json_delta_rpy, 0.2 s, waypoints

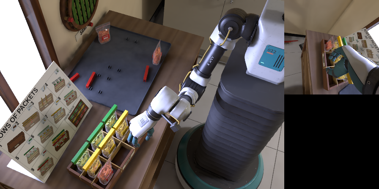R 477 -337 983, -1 2 -100, 81 -59 -2, 30, tips 15 24 124, 24 69 125, 6 69 125, -10 40 66, -22 39 59. Base. Camera 956 -101 2044, -52 -26 -82, -45 89 0

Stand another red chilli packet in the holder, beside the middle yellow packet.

{"arm": {"position": {"x": -30.3, "y": 17.6, "z": -0.2}, "rotation": {"roll": 0.4, "pitch": 0.7, "yaw": 9.2}, "grip": 0.31, "thumb": {"thumb_x": 0.1, "thumb_y": -0.1, "thumb_z": 0.0}, "index": {"index_x": -0.2, "index_y": 0.4, "index_z": 0.2}, "middle": {"middle_x": -0.4, "middle_y": 0.1, "middle_z": -0.8}, "ring": {"ring_x": 0.0, "ring_y": 0.1, "ring_z": 0.8}, "little": {"little_x": 0.2, "little_y": 0.0, "little_z": 0.1}}, "base": {"forward": 0.0, "left": 0.1, "turn_left": 0.0}}
